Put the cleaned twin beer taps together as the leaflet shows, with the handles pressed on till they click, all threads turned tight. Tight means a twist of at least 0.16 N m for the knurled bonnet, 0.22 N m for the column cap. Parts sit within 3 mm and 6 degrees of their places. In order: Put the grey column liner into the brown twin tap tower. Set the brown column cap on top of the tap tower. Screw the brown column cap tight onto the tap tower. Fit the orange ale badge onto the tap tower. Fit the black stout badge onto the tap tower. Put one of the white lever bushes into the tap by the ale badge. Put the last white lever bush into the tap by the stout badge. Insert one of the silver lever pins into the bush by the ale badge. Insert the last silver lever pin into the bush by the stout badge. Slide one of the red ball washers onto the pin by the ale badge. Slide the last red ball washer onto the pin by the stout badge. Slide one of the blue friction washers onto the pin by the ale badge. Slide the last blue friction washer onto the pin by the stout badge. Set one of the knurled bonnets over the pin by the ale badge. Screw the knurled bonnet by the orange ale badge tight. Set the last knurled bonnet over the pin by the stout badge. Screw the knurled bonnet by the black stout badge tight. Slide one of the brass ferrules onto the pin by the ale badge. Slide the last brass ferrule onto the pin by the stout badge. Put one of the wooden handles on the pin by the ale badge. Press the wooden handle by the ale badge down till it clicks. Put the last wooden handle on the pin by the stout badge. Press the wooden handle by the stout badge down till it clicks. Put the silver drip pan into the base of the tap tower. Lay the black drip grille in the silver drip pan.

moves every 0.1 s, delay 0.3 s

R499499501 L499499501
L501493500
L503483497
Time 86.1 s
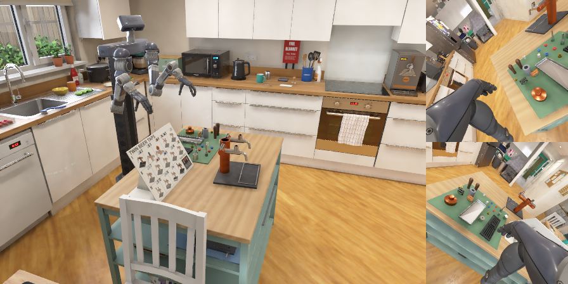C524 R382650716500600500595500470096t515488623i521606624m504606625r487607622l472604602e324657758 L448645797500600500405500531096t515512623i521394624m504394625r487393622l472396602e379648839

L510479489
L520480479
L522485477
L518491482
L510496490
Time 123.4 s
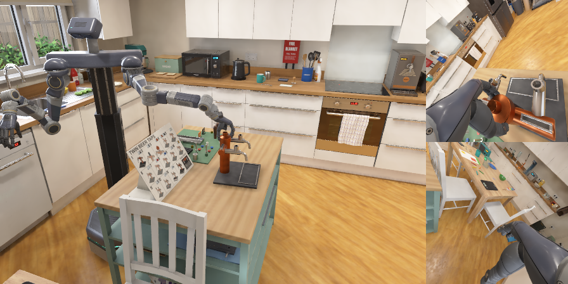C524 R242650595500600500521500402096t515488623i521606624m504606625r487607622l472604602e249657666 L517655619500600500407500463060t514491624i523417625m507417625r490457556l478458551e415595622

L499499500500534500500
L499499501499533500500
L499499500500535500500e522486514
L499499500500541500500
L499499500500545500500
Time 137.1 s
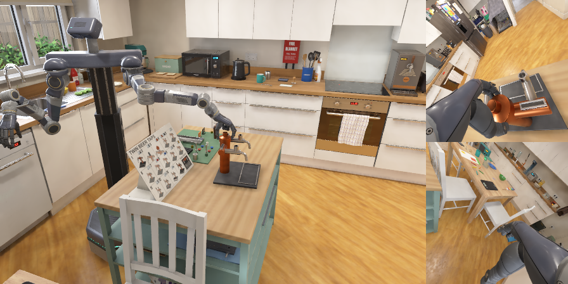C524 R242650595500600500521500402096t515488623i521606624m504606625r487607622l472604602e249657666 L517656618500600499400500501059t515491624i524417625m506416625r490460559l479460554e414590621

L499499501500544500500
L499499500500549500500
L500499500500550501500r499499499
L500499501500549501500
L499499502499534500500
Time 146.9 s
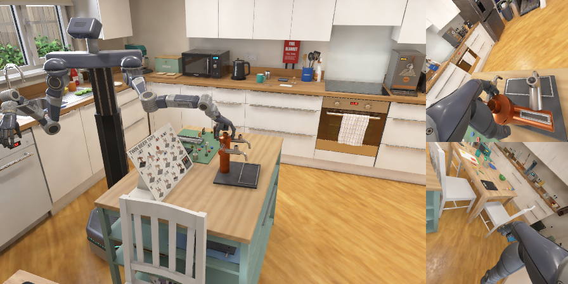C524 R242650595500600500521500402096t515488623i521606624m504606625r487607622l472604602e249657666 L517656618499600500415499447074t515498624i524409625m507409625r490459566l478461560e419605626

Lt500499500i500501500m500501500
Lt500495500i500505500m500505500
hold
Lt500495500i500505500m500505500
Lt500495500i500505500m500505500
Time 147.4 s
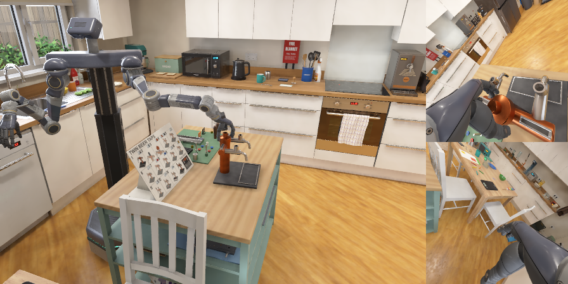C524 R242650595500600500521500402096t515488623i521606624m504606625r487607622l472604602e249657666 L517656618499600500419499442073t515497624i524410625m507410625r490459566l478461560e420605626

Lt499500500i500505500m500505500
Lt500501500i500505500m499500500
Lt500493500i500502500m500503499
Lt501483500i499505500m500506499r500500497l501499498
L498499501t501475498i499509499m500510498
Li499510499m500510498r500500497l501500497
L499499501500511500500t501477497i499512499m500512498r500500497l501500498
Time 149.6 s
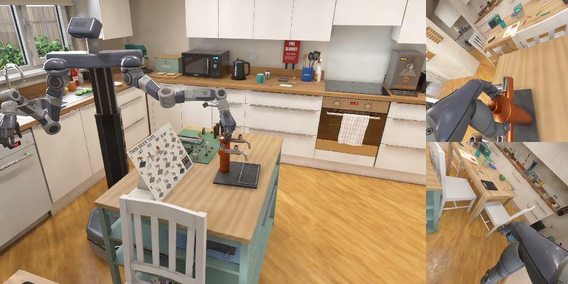C524 R243650595500600500521500402096t515488623i521606624m504606625r487607622l472604602e249657666 L517656618500600500478500598060t517492624i524418625m507417625r490457556l478458551e438605644

Lt498481499i499508500m500508499
Lt499493500i500503500m500503500
Lt500501500i500499500m500499500
Lt500502500i500498500m500498500
L499499501t500503500i500497500m500497500
L499499501t500503500i500496500m500496500
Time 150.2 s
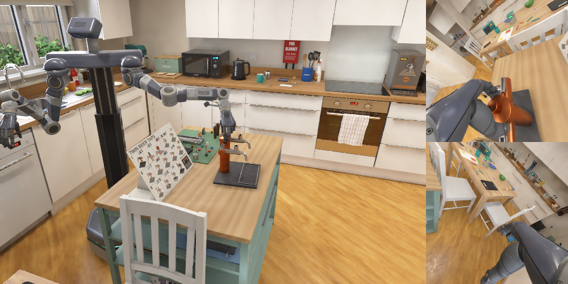C524 R243650595500600500521500402096t515488623i521606624m504606625r487607622l472604602e249657666 L517656618500600500479500598064t517495624i524416625m507415625r490457556l478458551e439605645

Lt499505500i500493500m500494500r500501502l500501501
Lt499502500r500502506l501502505
Lr500502504l500501504
Lt499499500r500502507l500501503
Lt499499500l500500502
Lr500501505
L499499501500498500500l501500502
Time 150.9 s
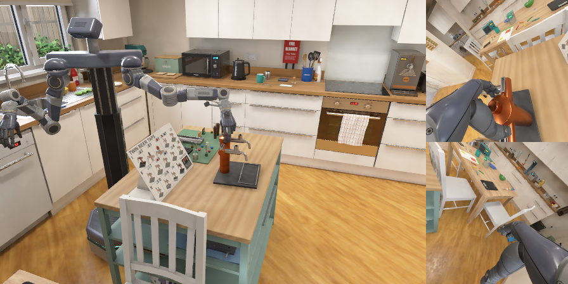C524 R243650595500600500521500402096t515488623i521606624m504606625r487607622l472604602e249657666 L517656618500600500480500598074t516498624i524409625m507409625r490459560l478460555e439604645

L500499501500484500500e486504484
L499500501500467500500l500500502
L498500500500456500500l500500502e462513466
L498498501500451500500
L499498501500451500500
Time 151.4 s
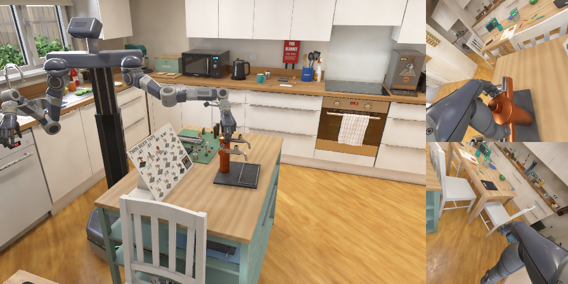C524 R243649595500600500521500402096t515488623i521606624m504606625r487607622l472604602e249657666 L517656618499600500456500590074t515498624i524409625m507409625r490460566l478460558e433607638

L500499502501454500500e469503481
L500499501501456499500
L500499501500457499500
L500499501500458500500
L500499500501458500500
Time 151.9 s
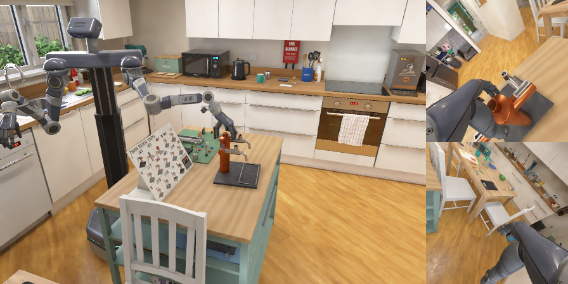C524 R242650595500600500521500402096t515488623i521606624m504606625r487607622l472604602e249657666 L517656619499600499404499529074t515498624i524409625m507409625r490460566l478460559e415611626

L500499500500457500500
L500499502500462500500
L500499503500478500500
hold
hold
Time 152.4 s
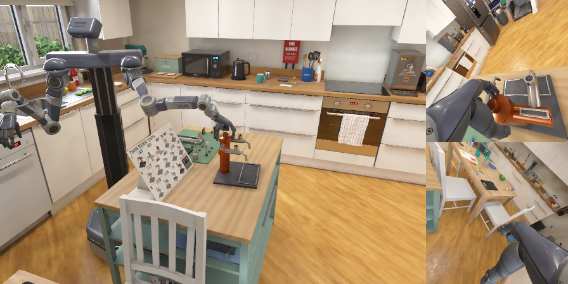C524 R242650595500600500521500402096t515488623i521606624m504606625r487607622l472604602e249657666 L517656618500600500416500446074t515498624i524409625m507409625r490460566l478460559e419611628

L499499500500500500500
L499499500
Le499496498
hold
hold
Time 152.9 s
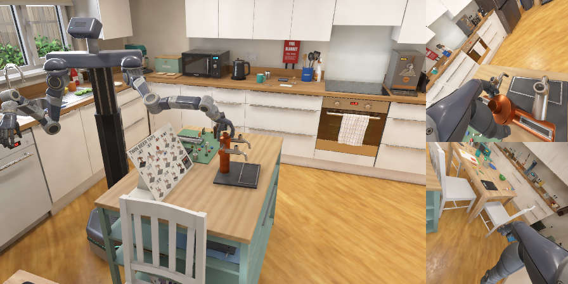C524 R242650595500600500521500402096t515488623i521606624m504606625r487607622l472604602e249657666 L517656618500600500419500441074t515498624i524409625m507409625r490460566l478460559e420610628

hold
Lt500495500i499505500m500505500
hold
Lm500505500
Lt500496500i500505500m500505500
Lt500496500m500505500
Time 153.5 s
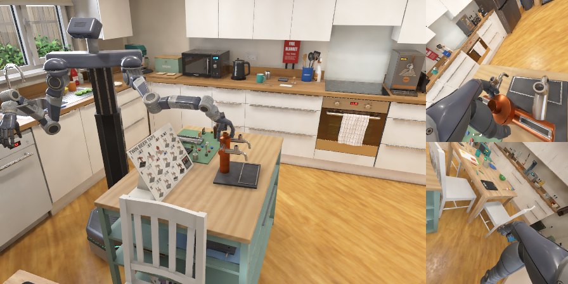C524 R242650595500600500521500402096t515488623i521606624m504606625r487607622l472604602e249657666 L517656618500600500419500441069t515496625i524411625m507411625r490460566l478460559e420609628

Lt500501500i500505500m499500500
Lt500495500i500502500m500502499
Lt500486500i500505500m500506499r500499498l501500498
Lt501477498i499509499m500511498r500500497
Lt501477497i499510499l501499497
L499499501500506500500i499511499m500512498r500500497
L499499501499522500500r500500497l501500498
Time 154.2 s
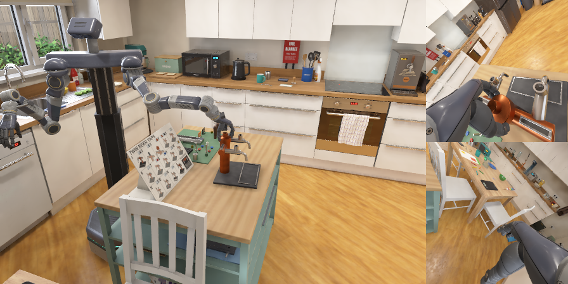C524 R242650595500600500521500402096t515488623i521606624m504606625r487607622l472604602e249657666 L517656618500600500419500441060t515491625i524416625m506416625r490460564l479460558e420609628

L499499501499537500500l500500498
L499499501500542500500r500500497l500500498e488513499
L499499502500543500500e500520509
L500499502500545500500r500499497l500499498e511523518
L500499501500548500500e519516521
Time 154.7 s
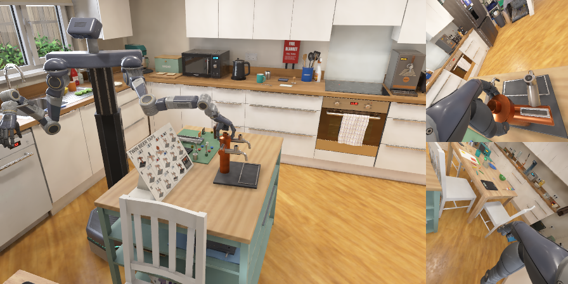C524 R242650595500600500521500402096t515488623i521606624m504606625r487607622l472604602e249657666 L517656618500600499401499484060t516491624i524416625m506416625r490460561l479460554e414613626

L499499501500550500500
L499499501500551500500t500477497r500499498l500499498
L500499501499552501500
L500499501499550501500
L500499501499544500500
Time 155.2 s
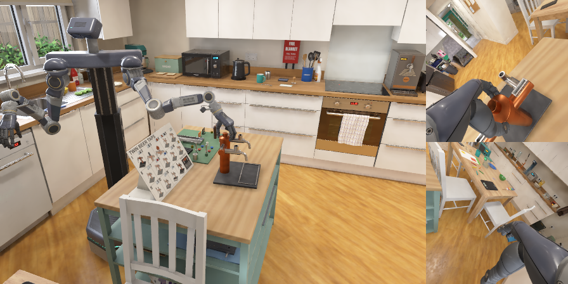C524 R242650595500600500521500402096t515488623i521606624m504606625r487607622l472604602e249657666 L517656618500600501427500568060t516491624i524417625m507416625r490459558l478459552e424618636

L499498501500526500500t499477497r500498499
L499498501
L499498501500501501500
hold
hold
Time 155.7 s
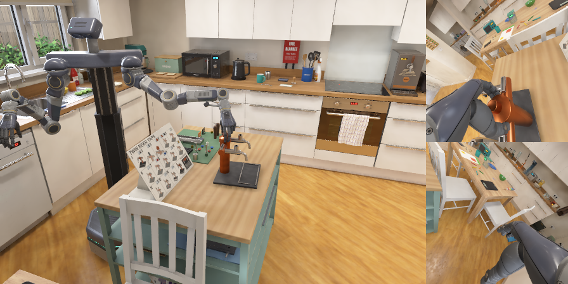C524 R243650595500600500521500402096t515488623i521606624m504606625r487607622l472604602e249657666 L517656618500600500479500598060t517491624i524417625m507417625r490457556l478458551e439611648

Lt498484499i499507500m500507499
Lt499495500i500502500m500502500
Lt500501500i500499500m500499500
Lt500502500i500498500m500498500
Lt500503500i500497500m500497500
L499499501t500504500i500495500m500496500
Lt499505500i500494500m500495500r500501502l500501501
Lt499503500r500502506l501502505
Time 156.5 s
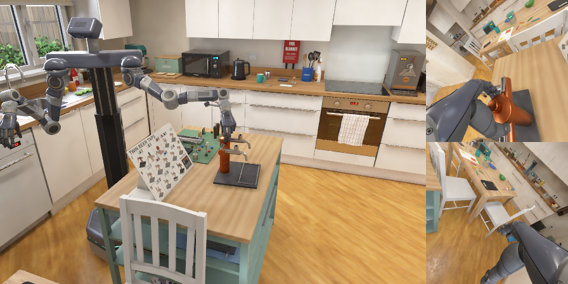C524 R243650595500600500521500402096t515488623i521606624m504606625r487607622l472604602e249657666 L517656618499600500479500598065t517494624i524415625m507414625r490457556l478458551e439610648

Lr500502505l500502504
Lt499499500r500502507l501502506
hold
L499499501r500501504l501501504
L499499501500496500500
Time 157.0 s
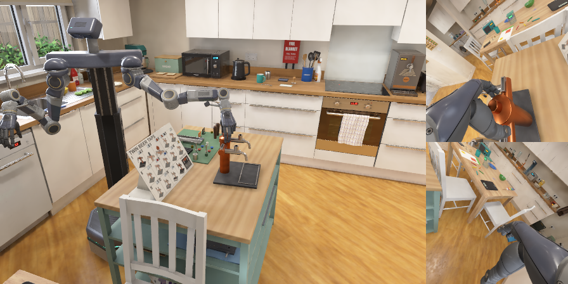C524 R243650595500600500521500402096t515488623i521606624m504606625r487607622l472604602e249657666 L517656618499600500479500598074t516498624i524409625m507410625r490460563l478461556e440610648

L499499501500480500500r500500502e482510481
L499499500500465500500
L498499500500456500500
L498499501500451499500e461518474
L499499501501450499500
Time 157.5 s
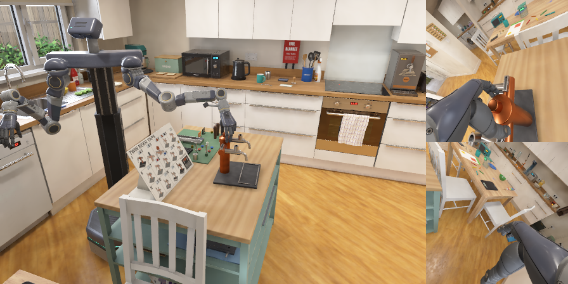C524 R243650595500600500521500402096t515488623i521606624m504606625r487607622l472604602e249657666 L517656618499600500452500588074t515498624i524409625m507410625r490460566l479461559e432614641

L500499501501451500500
L500499501500453500500e480500486
L500499501500454500500
L500499500501454500500
L500498500501455500500
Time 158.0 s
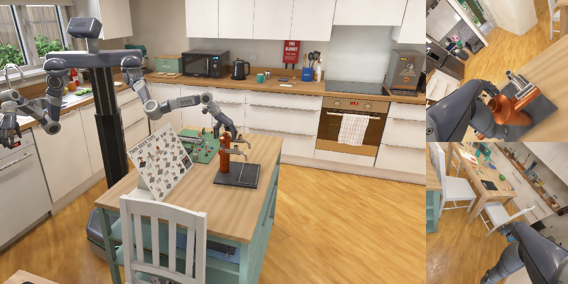C524 R242650595500600500521500402096t515488623i521606624m504606625r487607622l472604602e250657666 L517656619499600499400499506074t515498624i524409625m507410625r491460566l479461559e416620631

L500499501501457500500
L500499502500472499500
L500499503500489499500
hold
L499498500
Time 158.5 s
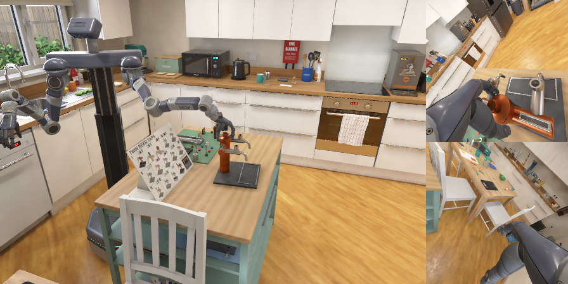C524 R242650595500600500521500402096t515488623i521606624m504606625r487607622l472604602e249657666 L517656618500600500418500443074t515498624i524409625m507410625r491460566l479461559e421614631

hold
Lt500497500i500503500m500503500
Lt500495500i500505500m500505500
hold
Lt499495500i500505500m500505500
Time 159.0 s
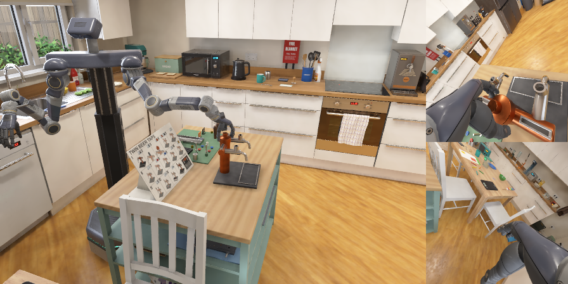C524 R242650595500600500521500402096t515488623i521606624m504606625r487607622l472604602e249657666 L517656619500600500419500441073t516497624i524409625m507410625r491460566l479461559e421614631

Lt499496500i500505500m500505500
Lt499500500i500505500m500501500
Lt500499500i500501500
Lt500491500i499503500m499504499r500500499l500500499
Lt501482499i499507500m499508499r500500497l500500498
Lt501476497i499510499m499511498l501500497
L499499502500502500500m500511498r500500497
L499499501500518500500t501477497i499512499m500513498r500500497l501499497e488507495
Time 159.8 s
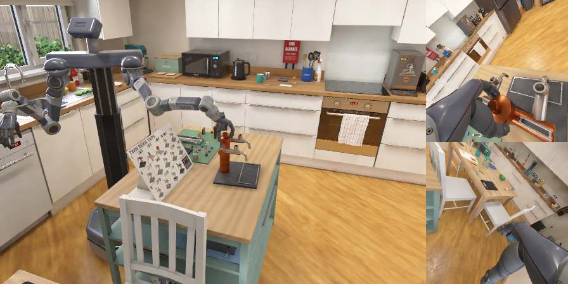C524 R242650595500600500521500402096t515488623i521606624m504606625r487607622l472604602e249657666 L517656618500600500419500441062t515492624i524416625m506415625r491460566l479461559e421614631

L500500502500537500500e482518498
L500500502500546500500m500512498r500500497l500500498e491528510
L500499502500549500500r499500497l500500498e504532523
L500499501499550500500e513523525
L500499501499550500500t499477497r500499497l500499498
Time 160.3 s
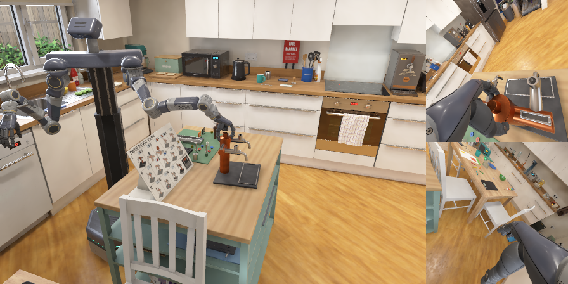C524 R242650595500600500521500402096t515488623i521606624m504606625r487607622l472604602e250657666 L517656618500600500403500475059t516491624i524417625m506416625r491460561l479460555e416621632

L500499501500551500500
L500499500500552500500
L500499500499551500500r499499499l500499499
L500499500499548501500
L500499501499540501500
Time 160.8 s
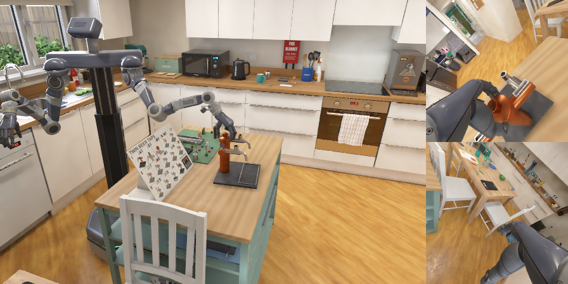C524 R242650595500600500521500402096t515488623i521606624m504606625r487607622l472604602e249657666 L517656618500600501423500564059t516491624i524417625m506417625r491459557l479460552e427625643

L500498501499523500500t498476497i499510499m500510498r500499499l500499499
hold
hold
hold
Lt498484499i500506500m500506499r500499500
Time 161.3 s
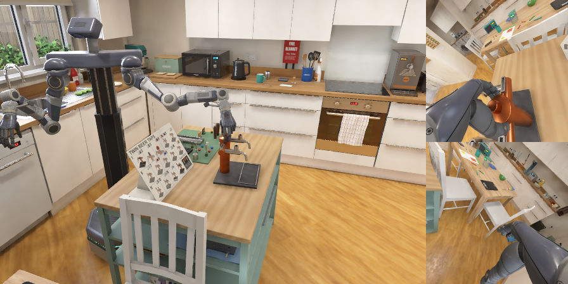C524 R243650595500600500521500402096t515488623i521606624m504606625r487607622l472604602e249657666 L517656618500600500480500598060t516492624i524418625m506417625r490458556l478458551e440615652

L500499501500500501500t500496500i500501500m500502500r500499500
Lt500501500i500499500m500499500r500501500
L500499500t500502500i500498500m500498500r500501500
Lt500503500i500496500m500496500
Lt499504500i500493500m500494500r500500501l500501501
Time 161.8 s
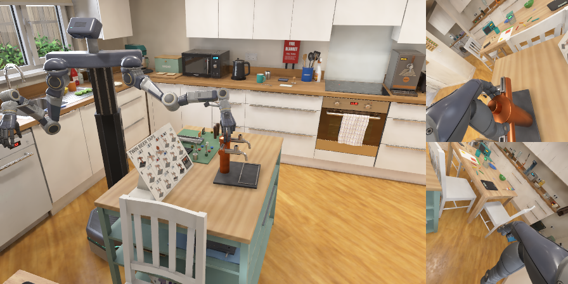C524 R242650595500600500521500402096t515488623i521606624m504606625r487607622l472604602e249657666 L517656618500600500480500598061t517493624i524417625m506417625r490457556l478458551e440614652

L499499501t498504500m500494500r500501502l500502504
Lt498502500r500501506l500501503
Lt499500500r500501505l501501506
Li500499500l501500503
Lt500499500r500500502l500500503
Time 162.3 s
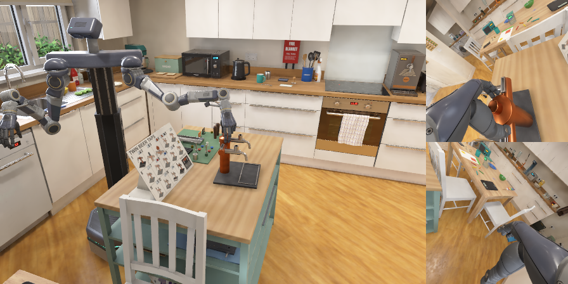C524 R243650595500600500521500402096t515488623i521606624m504606625r487607622l472604602e249657666 L517656618499600500480500598074t516499624i524410625m506410625r490459559l478460554e441614653

Lr500500502l500500502
L498499501500495500500r500500502
L499499501501478500500r500500502
L499499501501463500500r500500502e468525476
L498499501500455500500r500500502l500501501
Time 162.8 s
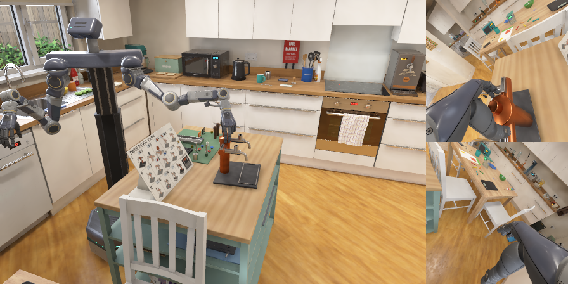C524 R243650595500600500521500402096t515488623i521606624m504606625r487607622l472604602e249657666 L517656618499600500479500598074t515498624i524409625m506409625r490460563l478460558e440615652

L498499501500450500500
L499499501501449499500
L500499501501450499500
L500499501500451500500l501500500
L500500501500451500500
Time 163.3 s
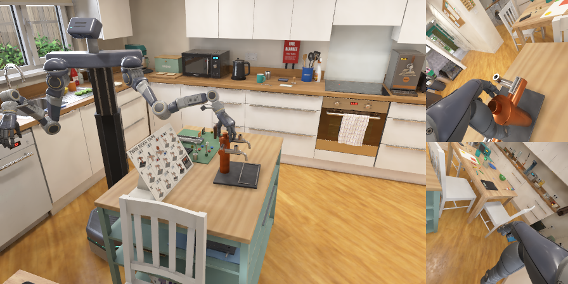C524 R242650595500600500521500402096t515488623i521606624m504606625r487607622l472604602e249657666 L517656618499600500416499555074t515498624i524409625m506409625r490460566l478461559e422627640

L500500501501450500500
L500499501501450500500
L500498502501462500500
L500498502500482499500
L499499502500495500500
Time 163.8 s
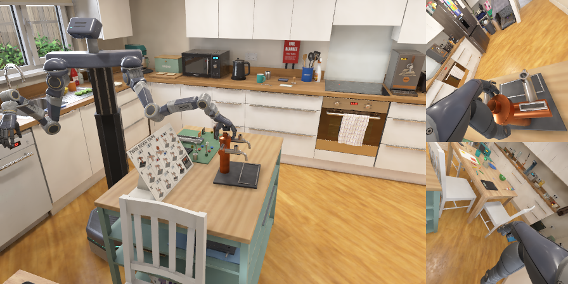C524 R242650595500600500521500402096t515488623i521606624m504606625r487607622l472604602e249657666 L517656618499600499407499464074t515498624i524409625m506409625r490460566l479461559e421622635

hold
hold
Lt500495500i500505500m500505500
hold
Lt500495500m500505500
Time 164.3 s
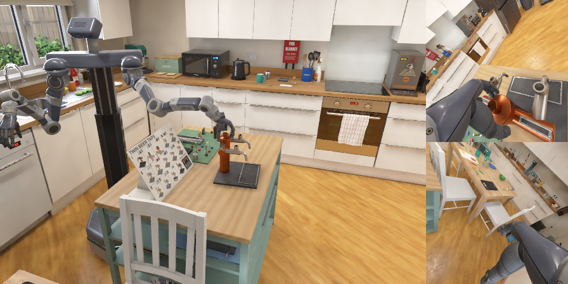C524 R242650595500600500521500402096t515488623i521606624m504606625r487607622l472604602e249657666 L517656619500600500419500442074t515498624i524409625m506409625r490460566l479461559e424618635

Lt500495500i500505500m500505500
Lt500495500i500505500m500505500
Lt499500500i500505500m501500500
Lt500495500i499502500m500502500
Lt500486500i499505500m500506499r500500497l500500498
Lt501477498i499509499m499510498
Lt501477497i499510499m500511498l501500497
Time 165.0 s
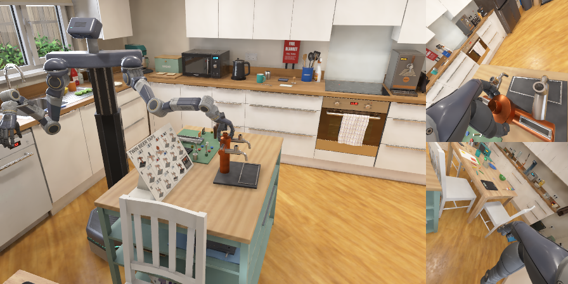C524 R243650595500600500521500402096t515488623i521606624m504606625r487607622l472604602e249657666 L517656619500600500419500442063t515493624i524416626m507415625r490460566l479461559e424618635

L499500501500511500500t501477497i499511499m500512498r500500497
L499500501499531500500l501499497e483519499
L499499501499545500500i499511499r500500497e485525506
L499500501500549500500r500500497l500500498
L500500501500550500500l500500498
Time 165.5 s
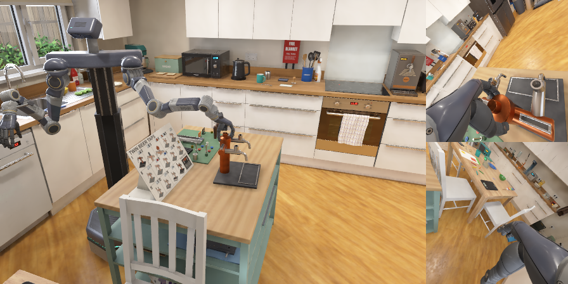C524 R242650595500600500521500402096t515488623i521606624m504606625r487607622l472604602e250657666 L517656618499600499408499461060t515490624i524416625m506416625r490460562l480461556e420622635

L499499501500550500500r500499497l500500498
L499499501500551500500
L500499501500552500500
L500499501499551500500r499499499l500499499
L500499501499550500500
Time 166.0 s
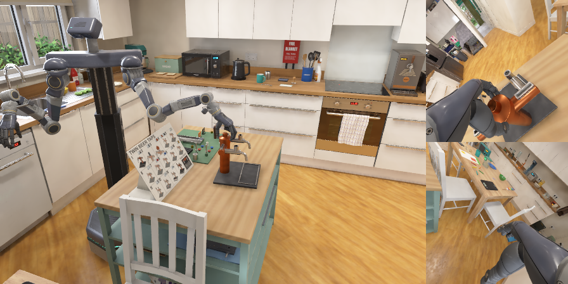C524 R242650595500600500521500402096t515488623i521606624m504606625r487607622l472604602e250657666 L516656618499600501414499552060t515491624i524417625m506416625r491459558l479460552e423627642

L499499501500545500500
L499499501500528500500r500499499l500499499
hold
hold
hold
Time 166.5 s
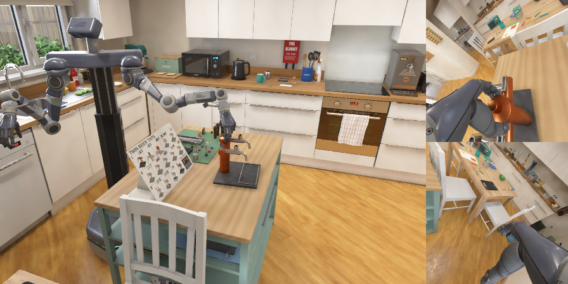C524 R243650595500600500521500402096t515488623i521606624m504606625r487607622l472604602e250656666 L517656619500600500479500598060t517491624i524417625m506416625r490458557l479459551e440616653

Lt499488499i500505500m500506499
Lt501500500i500500501m500501500
Lt500502500i500498500m500499500
Lt500502500i500497500m500497500
L499499501t500503500i500496499m500496500
Lt499505500i500494500m500494500r500501502l500501501
Lr500503503l501503503
Lt499502500r500501506l500502505
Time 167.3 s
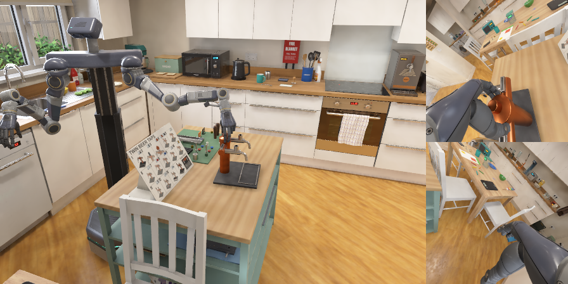C524 R243650595500600500521500402096t515488623i521606624m504606625r487607622l472604602e250657666 L517656619500600500480500598065t517494624i524414625m506414625r490458556l478458551e440615653

Lt499500500r500501504
Lr500500503l500500502
Lr500500502l501500502
Lr500500502
L499499500500490500500r500500502
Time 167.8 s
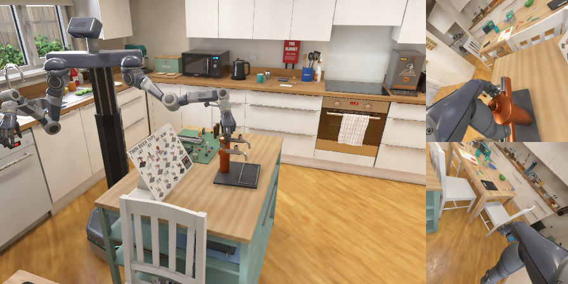C524 R243650595500600500521500402096t515488623i521606624m504606625r487607622l472604602e250657666 L517656619500600500480500598074t515498624i524409625m506409625r490460562l478461556e440615653

L500499500500473500500r500500502l500500502
L499500501500460500500r500500502
L498499501500453500500r500500502l500500502
L499499501500450499500e466519479
L500499501500448499500
L499499501500448500500
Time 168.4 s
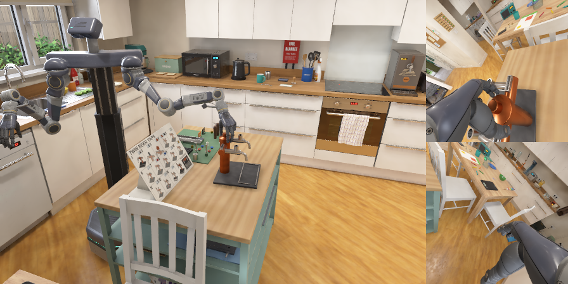C524 R243650595500600500521500402096t515488623i521606624m504606625r487607622l472604602e250657666 L517657619499600500439499579074t515498624i524409625m506409625r490460565l479461559e428626646

L500498501501449500500
L500499501501450500500
L500499501501450500500
L500499500501453500500
L501498501500469499500
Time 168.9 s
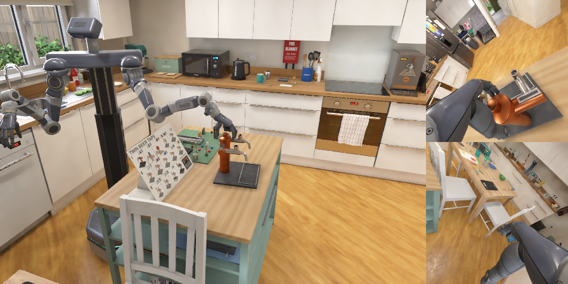C524 R242650595500600500521500402096t515488623i521606624m504606625r487607622l472604602e249657666 L517656619499600500400499493074t515498624i524409625m506409625r490460566l479461559e419627637

L500498502
hold
hold
hold
hold
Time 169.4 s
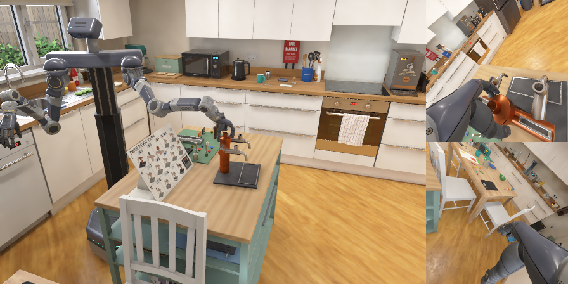C524 R243650595500600500521500402096t515488623i521606624m504606625r487607622l472604602e249657666 L517656619500600500419500442074t515498624i524409625m506409625r490460566l479461559e424619636

Lt500495500i499505500m500505500
hold
Li500505500m500505500
Lt500496500i500505500m500505500
Lt499496500i500505500m500505500
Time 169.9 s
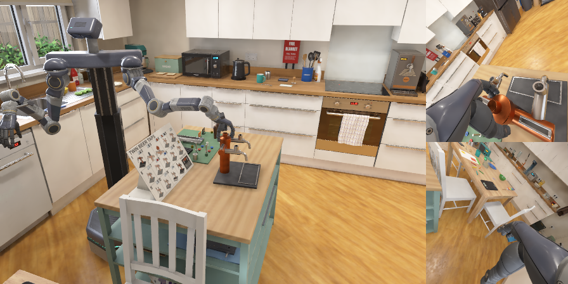C524 R242650595500600500521500402096t515488623i521606624m504606625r487607622l472604602e249657666 L517656618500600500419500442067t515494624i524412625m506412625r490460566l479461559e424619636

Lt499501500i500505500m500501500
Lt500493500i500503500m500503500r500500499
Lt501484499i499506500m500506499r500500497l500500497
Lt501476497i499509499m500510498l501500497
Lt501477498i499510499r500500497
L499499501500509500500t501477497i499512499m500512498r500500497l501499498
L499499501500529501500r500500497l501500498
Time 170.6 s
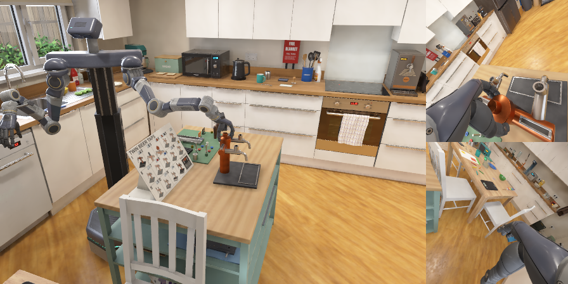C524 R242650595500600500521500402096t515488623i521606624m504606625r487607622l472604602e249657666 L517656618500600500419500442061t515491624i524416625m506416625r490460564l479461557e424619636

L499499501500544501500r500500497l500500498
L499499501500549500500r500500497l500500498
L500499501500550500500
L500499501500550500500r500499497l500499498
L500499501499550500500
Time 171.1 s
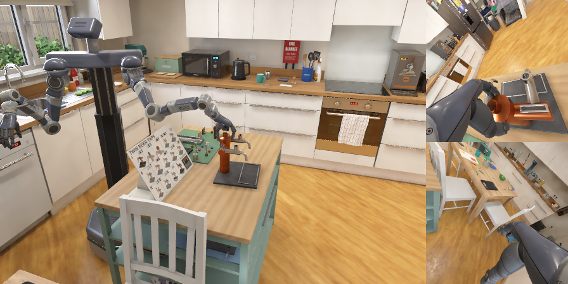C524 R242650595500600500521500402096t515488623i521606624m504606625r487607622l472604602e249657666 L517656618499600500400500495060t516491624i524417625m506416625r491460560l479460554e419628638

L500499501499551500500
L500499500500552501500r499499499l500499499
L500499500500550501500e537471519
L499499501499546500500
L499498501500530500500t499476497r500498499l500499499
